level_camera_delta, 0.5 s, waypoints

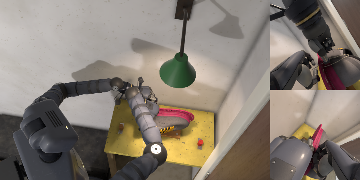R 92 1278 701, -8 99 12, 97 10 -21, 0, tips 17 39 106, 20 51 108, 7 45 63, -10 43 56, -22 41 51. L 105 1277 753, 53 83 -15, -82 55 14, 5, tips 17 -33 107, 18 -62 108, 7 -43 74, -10 -40 66, -21 -39 60. Base. Camera 1487, 1 83 55, 100 -1 0

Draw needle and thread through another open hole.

R500500500500500500501t502512493i502488491m500500500r500500500l501500501 L500500500500500500495t500496500i502511499m500499500r500500499l500500500 B500500500
